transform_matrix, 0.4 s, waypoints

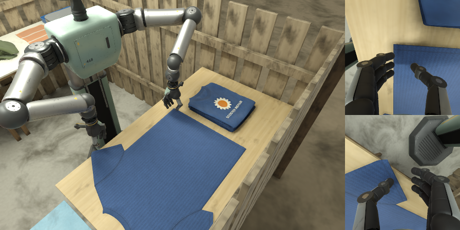R 298 -206 48, 0 0 -100, -73 69 0, 39, tips 0 -29 145, 23 28 146, 0 28 146, -23 28 146. L 406 244 63, 0 0 -100, 100 9 0, 36, tips 0 27 145, 23 -26 147, 0 -26 147, -23 -26 147. Base. Camera 1139 -469 1056, -50 48 -72, 71 71 -2
right matrix: -0.686 -0.728 -0.004 0.298 -0.728 0.686 0.002 -0.206 0.001 0.004 -1.000 0.048; gripper: 0.039; thumb: 0.000 -0.029 0.145; index: 0.023 0.028 0.146; middle: 0.000 0.028 0.146; ring: -0.023 0.028 0.146
left matrix: -0.087 0.996 0.003 0.406 0.996 0.087 0.005 0.244 0.005 0.003 -1.000 0.063; gripper: 0.036; thumb: 0.000 0.027 0.145; index: 0.023 -0.026 0.147; middle: 0.000 -0.026 0.147; ring: -0.023 -0.026 0.147
base: 0.000 0.000 0.000

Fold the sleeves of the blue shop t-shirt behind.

right matrix: -0.452 -0.892 -0.007 0.347 -0.892 0.452 0.000 -0.215 0.003 0.006 -1.000 0.035; gripper: 0.040; thumb: 0.000 -0.030 0.145
left matrix: -0.087 0.996 0.003 0.408 0.996 0.087 0.004 0.248 0.004 0.003 -1.000 0.033
